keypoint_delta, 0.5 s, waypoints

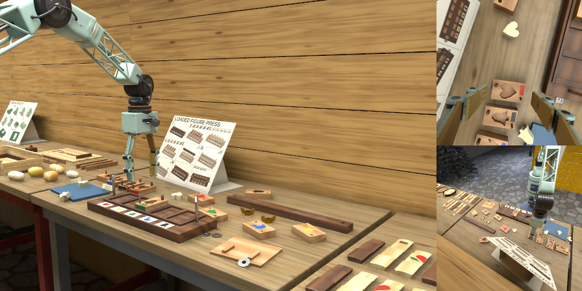R -297 389 1602, 0 100 -2, -59 -1 -81, 106. Base. Camera 1306, 0 17 98, 100 1 0

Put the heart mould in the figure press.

R500545500500499503500502504 B500500500
